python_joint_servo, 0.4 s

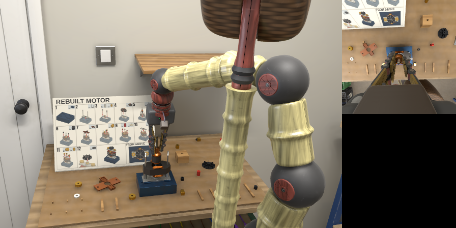R joints -15 -12 22 100 -8 57 30, 523 102 191, 24 -5 -97, -21 -98 0, 21. Torso joints 27. Base. Camera -439 520 766, 83 -40 -39, -42 -91 5
arm.servo_j([-0.263, -0.206, 0.388, 1.751, -0.131, 0.987, 0.532])
arm.gripper.move(0.021)
torso.move(0.027)
base.move(0.000, 0.000, 0.000)

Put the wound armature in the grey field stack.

arm.servo_j([-0.262, -0.207, 0.405, 1.769, -0.133, 0.953, 0.535])
arm.gripper.move(0.013)
